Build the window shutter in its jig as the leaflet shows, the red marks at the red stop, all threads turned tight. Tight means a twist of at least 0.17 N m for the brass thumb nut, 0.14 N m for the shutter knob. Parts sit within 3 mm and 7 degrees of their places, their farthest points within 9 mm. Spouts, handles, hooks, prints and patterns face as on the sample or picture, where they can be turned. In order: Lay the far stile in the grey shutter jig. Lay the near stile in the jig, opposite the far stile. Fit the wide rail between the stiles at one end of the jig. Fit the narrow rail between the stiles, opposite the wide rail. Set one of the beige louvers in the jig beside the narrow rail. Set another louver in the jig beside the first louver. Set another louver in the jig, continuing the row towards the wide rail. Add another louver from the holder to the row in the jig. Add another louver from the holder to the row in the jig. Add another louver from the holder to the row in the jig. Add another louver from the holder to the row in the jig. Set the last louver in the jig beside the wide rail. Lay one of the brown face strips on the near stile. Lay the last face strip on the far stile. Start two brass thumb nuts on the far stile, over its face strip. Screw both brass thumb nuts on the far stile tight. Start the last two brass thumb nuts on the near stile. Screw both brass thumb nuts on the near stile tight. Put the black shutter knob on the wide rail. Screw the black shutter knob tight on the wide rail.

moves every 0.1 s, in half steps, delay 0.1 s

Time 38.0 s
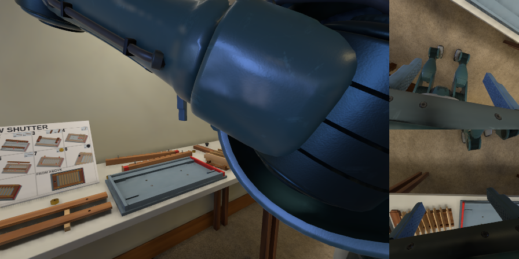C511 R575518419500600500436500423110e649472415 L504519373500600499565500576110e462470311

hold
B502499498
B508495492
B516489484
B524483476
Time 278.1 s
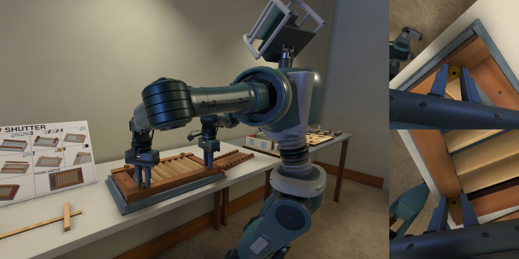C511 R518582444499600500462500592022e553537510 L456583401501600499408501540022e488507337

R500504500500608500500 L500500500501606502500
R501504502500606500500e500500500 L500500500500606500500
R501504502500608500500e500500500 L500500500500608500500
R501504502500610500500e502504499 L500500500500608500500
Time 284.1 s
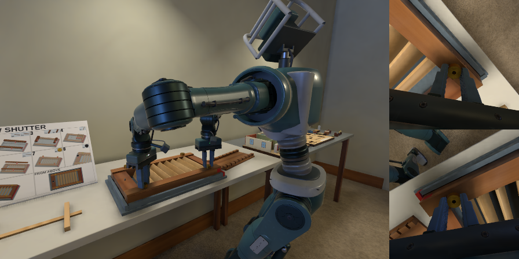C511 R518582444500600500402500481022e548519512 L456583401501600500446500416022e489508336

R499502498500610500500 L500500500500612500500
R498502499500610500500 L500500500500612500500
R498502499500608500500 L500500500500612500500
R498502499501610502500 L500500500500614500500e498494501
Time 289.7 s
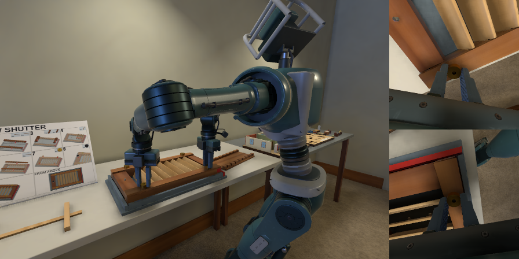C511 R518582444500600500542500409022e547512512 L456583401501600500596499471022e489508336

R498500501500610500500 L500500500500614500500e498494499
R498500501500610500500e502518499 L500500500500612500500
R500500500500610500500 L498500501500612500500
R499500498500610500500 L498500501500612500500
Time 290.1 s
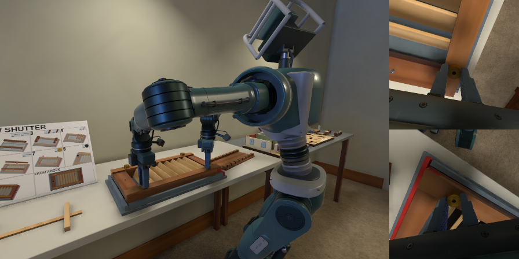C511 R517582444500600500473500404022e547514512 L456583401501600500553499415022e489508337

R499500498500612500500 L500500500500614500500
R499500498500610500500 L500500500500612500500
R499500498500610500500 L500500500500612500500
R499500498500608500500 L500500500500612500500
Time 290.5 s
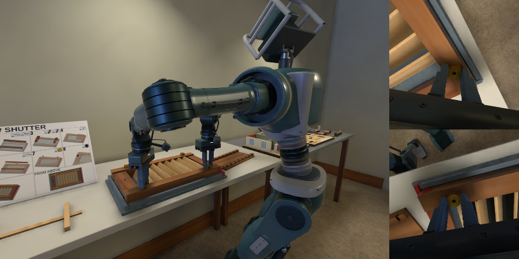C511 R518582444500600500412500453022e548517512 L456583401501600500474500403022e489508337

R498500499500608500500 L500500500500612500500
R498500499500610500500 L500500500500614500500e496494501
R498500499501612502500e506526498 L501500502500614500500
R498502499501612502500 L501500502500614500500
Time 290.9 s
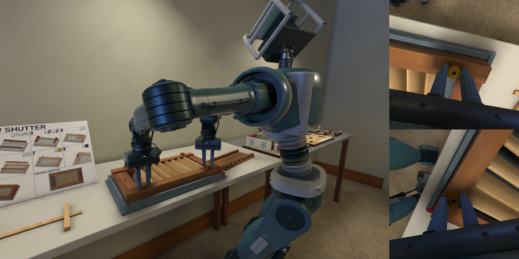C511 R518582444500600500408500539022e549521512 L456583401501600499407501462022e488507337

R498502499501610502500 L501500502500612500500
R498502499501610502500 L501500502500612500500
R496502499501610502500 L501500502502612499500
R496502499501610502500 L501500502502612499500
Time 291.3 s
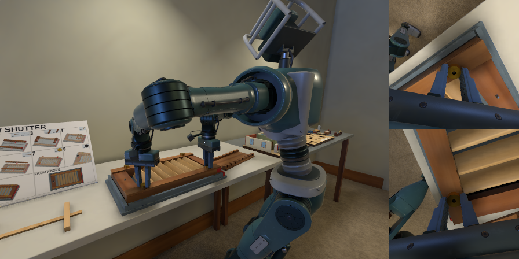C511 R518582444500600500455500589022e550525512 L456583401501600499405501532022e488507337

R496502499501610502500 L501500502500612500500
R496502501502610501500 L502500501500614500500
R496502501502608501500 L502500501500612500500
R496502501502610501500 L502500501500612500500
